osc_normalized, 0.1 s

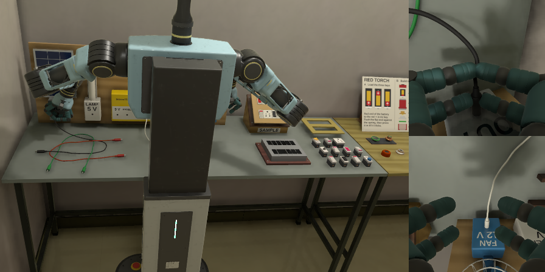R 351 -250 177, 17 -1 -99, 0 100 -1, 39, tips 19 -28 112, 19 28 112, -19 28 112, -19 -28 112. L 459 482 63, -4 41 -91, 2 91 41, 0, tips 19 5 108, 19 -7 109, -19 -11 107, -19 10 107. Base. Camera -1074 146 874, 85 -19 -49, -16 -98 10

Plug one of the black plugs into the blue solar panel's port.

[0.003, 0.000, -0.001, 0.000, 0.000, 0.000, 0.30, 0.000, 0.000, 0.000, 0.000, 0.000, 0.000, 0.000, 0.000, 0.000, 0.000, 0.000, 0.000, 0.004, 0.001, -0.003, 0.000, 0.000, 0.000, 1.00, 0.000, 0.063, 0.031, 0.000, -0.069, 0.044, 0.000, -0.056, 0.038, 0.000, 0.056, 0.037, 0.002, 0.000, -0.001]
